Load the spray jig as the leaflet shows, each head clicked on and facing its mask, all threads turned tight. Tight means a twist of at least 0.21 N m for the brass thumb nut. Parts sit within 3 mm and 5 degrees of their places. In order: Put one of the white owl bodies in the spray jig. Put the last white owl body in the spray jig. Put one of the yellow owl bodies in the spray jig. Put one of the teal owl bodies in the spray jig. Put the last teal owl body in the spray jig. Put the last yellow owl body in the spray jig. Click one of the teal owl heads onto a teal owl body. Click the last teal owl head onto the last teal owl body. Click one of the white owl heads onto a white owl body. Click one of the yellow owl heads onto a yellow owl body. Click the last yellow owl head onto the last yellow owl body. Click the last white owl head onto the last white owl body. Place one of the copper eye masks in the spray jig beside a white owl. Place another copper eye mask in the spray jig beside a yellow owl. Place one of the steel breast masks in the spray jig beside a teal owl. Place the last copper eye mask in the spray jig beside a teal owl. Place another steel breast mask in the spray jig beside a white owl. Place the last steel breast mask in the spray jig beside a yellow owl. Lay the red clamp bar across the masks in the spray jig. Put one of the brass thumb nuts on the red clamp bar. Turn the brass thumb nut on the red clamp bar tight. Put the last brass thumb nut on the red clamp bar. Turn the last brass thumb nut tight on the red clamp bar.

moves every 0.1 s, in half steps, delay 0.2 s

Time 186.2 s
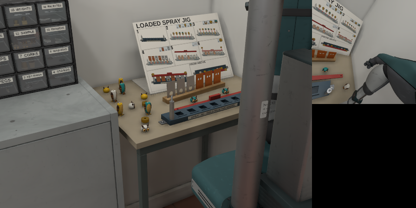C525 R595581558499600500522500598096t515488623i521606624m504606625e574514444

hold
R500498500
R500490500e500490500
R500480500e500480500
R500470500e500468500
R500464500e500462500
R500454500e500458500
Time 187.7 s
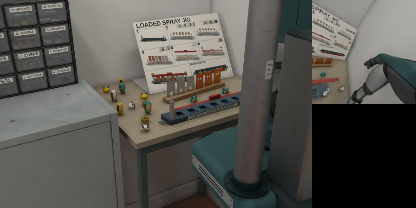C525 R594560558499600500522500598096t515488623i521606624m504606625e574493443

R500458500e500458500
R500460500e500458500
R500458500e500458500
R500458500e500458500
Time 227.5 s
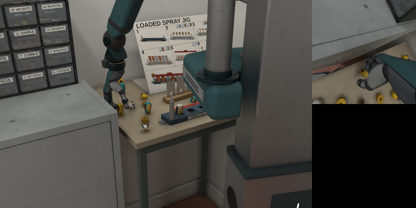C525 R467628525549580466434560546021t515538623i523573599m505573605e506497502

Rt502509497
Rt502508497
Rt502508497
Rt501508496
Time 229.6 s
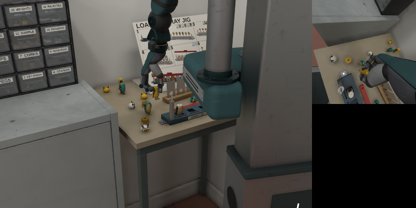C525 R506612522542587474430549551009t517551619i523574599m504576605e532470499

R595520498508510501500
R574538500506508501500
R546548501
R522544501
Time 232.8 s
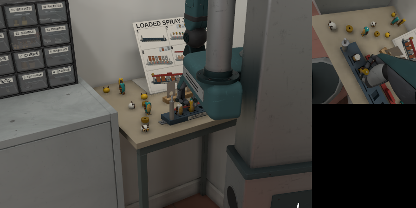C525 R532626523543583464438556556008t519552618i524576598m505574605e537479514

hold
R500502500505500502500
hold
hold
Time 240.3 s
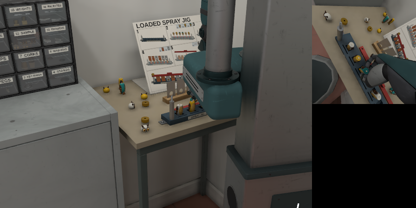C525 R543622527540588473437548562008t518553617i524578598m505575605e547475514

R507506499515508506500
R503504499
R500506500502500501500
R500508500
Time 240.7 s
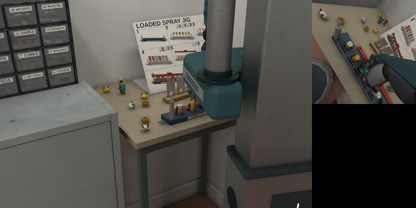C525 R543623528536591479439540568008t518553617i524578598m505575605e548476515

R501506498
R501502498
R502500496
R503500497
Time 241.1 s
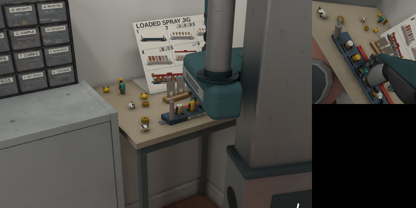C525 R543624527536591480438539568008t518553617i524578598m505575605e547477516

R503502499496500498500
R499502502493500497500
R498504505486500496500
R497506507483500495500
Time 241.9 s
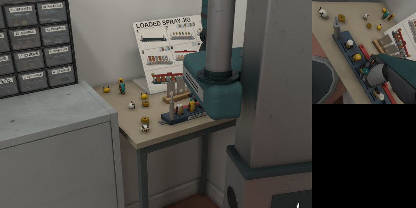C525 R543626528540585466441552561008t518553617i524578598m505575605e546479518

hold
hold
Rt499490504i500499500m500499500
Rt501490504m500499500
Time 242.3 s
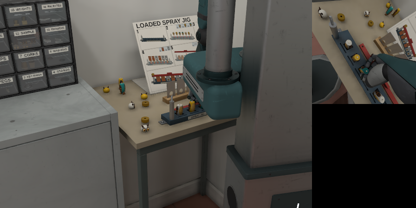C525 R543626529542583463442556559008t518553617i524578598m505575605e546480519

Rt503490505i500501500m500501500
Rt501490504i500501500m500501500
Rt498490503
hold
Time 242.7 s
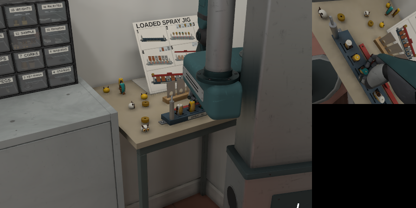C525 R543626529542583463442556559016t519544621i524577598m505574605e546480519

Rt497493501
Rt498494501
hold
hold
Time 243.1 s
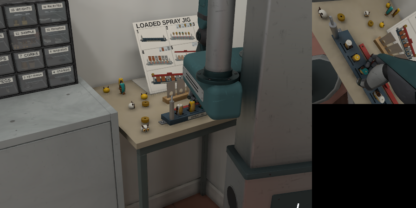C525 R543626529542583463442556559028t517534624i524578598m505575605e546480519

R499484502t499499500
R495466506
R487448510500510500500
R477440516497522501500
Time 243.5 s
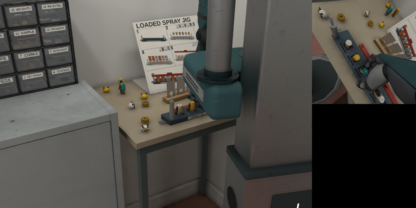C525 R543624529542583463442556559031t515530624i524578598m505575605e547477516

R459436528496542500500
R443434540493560501500
R434432545494570499500
R435436543494570499500
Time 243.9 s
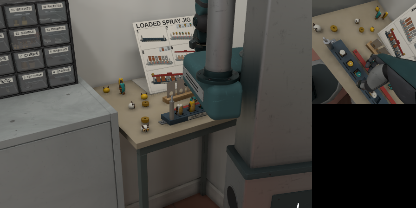C525 R536612533532582453455557569031t515530624i524578598m505575605e548470508

R448450534494556499500
R465466524496538498500
R482482512498520499500
hold
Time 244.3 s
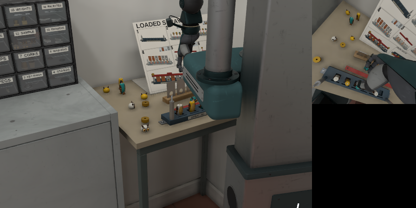C525 R523600541508580441489560579031t515530624i524578598m505575605e546467504

hold
hold
Rt528514497i499502507m500508504
Rt547532484
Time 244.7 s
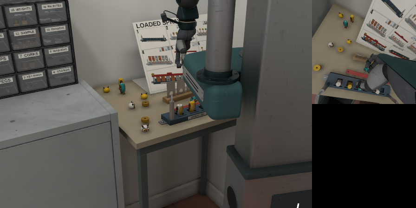C525 R521598542505580440493560579031t515530624i524578598m505575605e546467504

Rt548549468i499502505m500507504
Rt522555458m500503503
Rt505537469
Rt498518484
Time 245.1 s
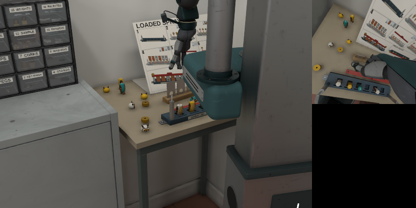C525 R521598542505580440493560579000t569575597i523580605m504583610e546467504

Rt497507494
Rt498502500
Rt498502499
Ri500494495m500493495
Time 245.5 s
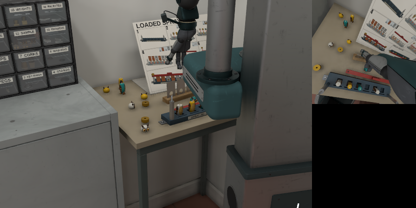C525 R521598542505580440493560579000t566594580i523580605m504584611e546467504

Rt499501499i500493495m500492495
Rt498502499i500493496m500492495
Rt496502499i500494497m500493496
Rt496502499i500494497m500493496
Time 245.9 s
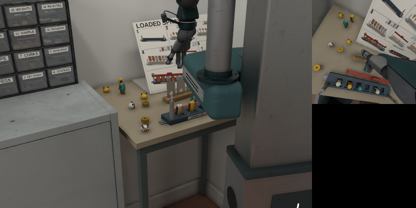C525 R521598541505580440493560579000t564596580i523574600m504576606e546467504

Rt502499500i500497500m500497500
hold
hold
Rt504493504
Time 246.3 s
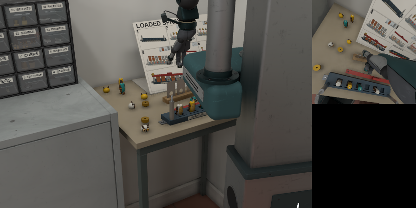C525 R521598541505580440493560579000t563597579i523569599m504571605e546467504

Rt501495503
Rt504493503
Rt521479505
Rt521480505
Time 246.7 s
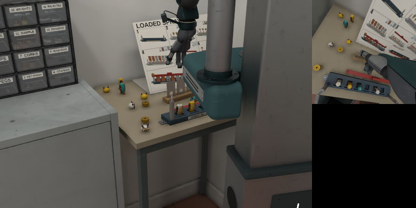C525 R521598541505580440493560579000t565592582i523569600m504571605e546467504

Rt519478504
Rt512479504
Rt508482504
Rt507484502
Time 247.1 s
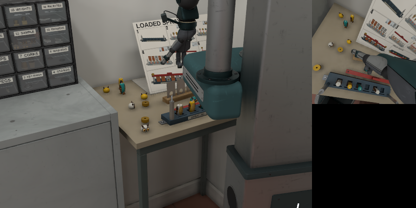C525 R521598541505580440493560579000t589566588i523569600m504571605e546467504

Rt503482505
Rt502482505
Rt502481504
R499498502500502500500t501481503
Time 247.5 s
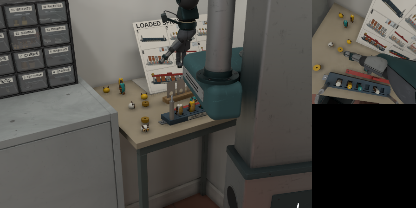C525 R521598541505580440493560579010t595545594i523569600m504571605e546467504

R496484505500506500500t498481504
R487472510500516500500t497481504
R467476520500536500500t498480502
R446486533500558500500t498479499
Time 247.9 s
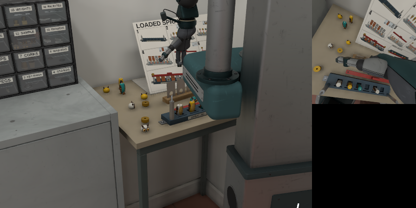C525 R520596542502580440497560580033t594522599i523569600m504571605e547466502

R432494540500572500500t496481501
R426496544500578500500t494484502
R425496541500578500500t495488501
R424494543500580500500t492491504
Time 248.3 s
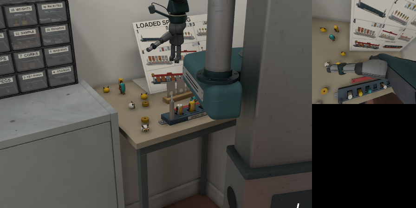C525 R506593550475580445534560572056t589499600i523569600m504571605e542469504

R423494540502580501500t490494506
R423496540502580501500t488496507
R423496540502578501500t489497506
R421496539500578500500t489498506
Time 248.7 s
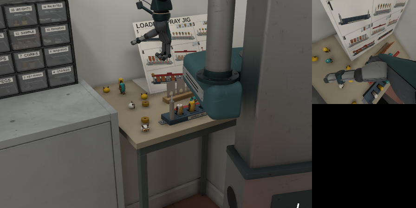C525 R491592559451580464565560547065t580491605i523569600m504571605e537472506

R419494539500580500500t488498506
R419496539500580500500t487498506
R421500539502578501500t487499505
R423512536502574501500t487499505
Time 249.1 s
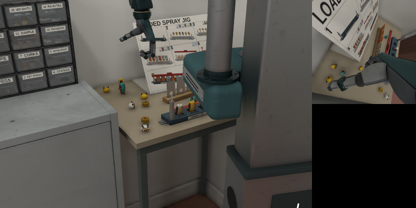C525 R474592568440580496580560505068t566488613i523569600m504571605e529479509

R439538530502558501500t487499504
R458566521502540501500t486499504
R480590511502522501500t487500503
R494598504t487500503
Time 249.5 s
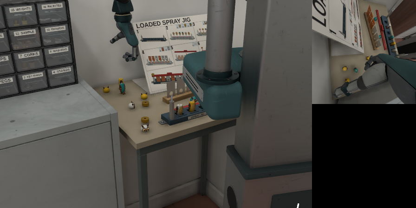C525 R459599576446580525573560466069t547486619i523569600m504571605e517495513

R500582500t487501502
R502556501t487501502
R500528500t488501501
R503510499500500500500t488501501
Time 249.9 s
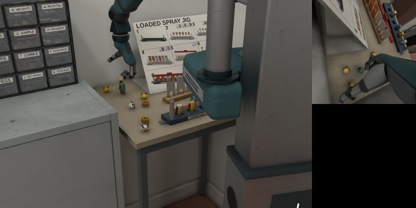C525 R458616577446580527571560464068t531487622i523569600m504571605e514505517

Rt488501500
hold
Rt495508501
Rt497515502
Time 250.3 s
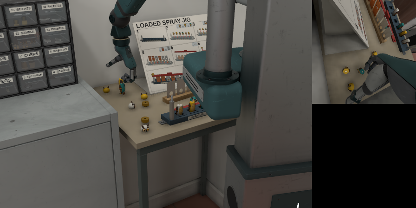C525 R459617577446580527571560464067t516488623i523569600m504571605e513506517

Rt498528503
R500500500t499526502
Rt501523500
Rt502516499
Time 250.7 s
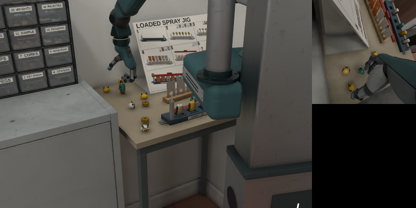C525 R459617577446580527571560464043t513512626i523569600m504571605e513506517

Rt501510498
hold
hold
Rt500501500
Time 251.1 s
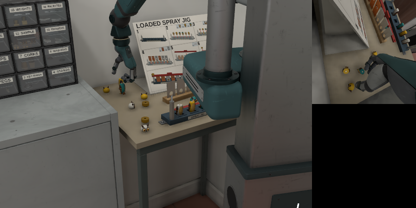C525 R458617577446580527571560464027t515529624i523569600m504571605e513506517

hold
hold
R503506499
R504512495
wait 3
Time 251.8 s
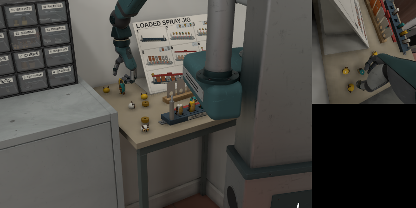C525 R459618576446580527571560464026t515529624i523569600m504571605e513506517

R502514501500502500500
R502528501500504500500
R502536501500504500500
R500536500500504500500
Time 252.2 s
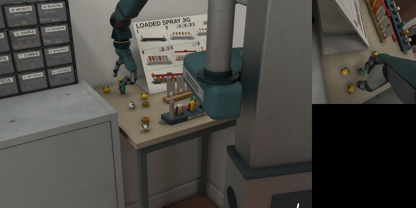C525 R459621576447580528571560463026t515529624i523569600m504571605e513508518

R499530502
R497522501500502500500
R499512502
hold
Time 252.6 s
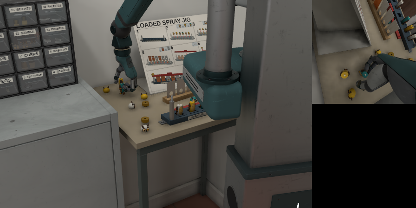C525 R459627577447580529570560461026t515529624i523569600m504571605e512513519

R500500500
hold
Rt500505500
Rt500509498
Rt500509498
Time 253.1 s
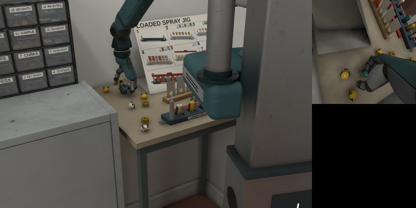C525 R459628577447580529570560461025t515530625i523569600m504571605e512514519

Rt501509497
Rt502509497
Rt502509497
Rt501507498
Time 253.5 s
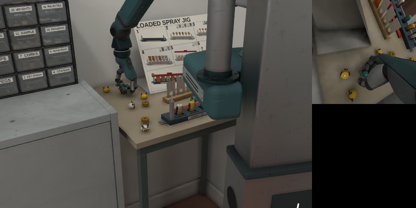C525 R459628577447580529570560461014t516541622i523569600m504571605e512514519

Rt501506498
Rt501506498
Rt501507497
Rt501508497
Rt501509496
hold
R502498501500498500500t501509495
R511486496500492500500
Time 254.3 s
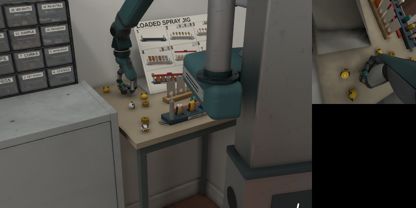C525 R459628577447580529570560461009t517547620i523570600m504572605e512514519

R523470493502480501500
R545452483504460502500
R565442476504444502500
R576436472504434502500
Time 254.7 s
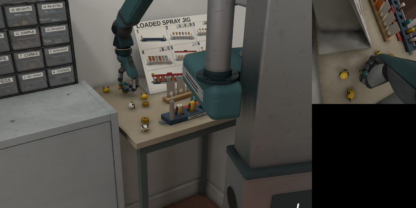C525 R462624575444579524573561469009t517547620i523571599m504572605e515505518

R578438471504430500500
R578446471504430500500
R577456471505430498500
R575470470505430498500
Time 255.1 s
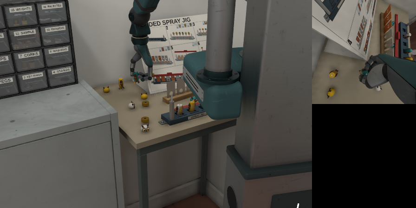C525 R477611569438578499578562508009t517547620i523571599m504572605e526487514

R575480470505430498500
R575488470506430496500
R575490470506430496500
R573492469507430494500
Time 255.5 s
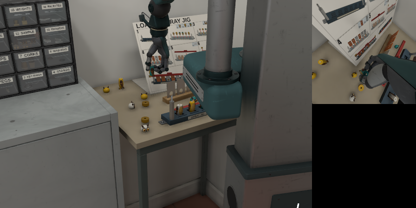C525 R493605561446580472565560547009t517547620i523571599m504572605e536477511

R571492468507430494500
R572492466507430494500
R572492466508428492500
R572494466508428492500
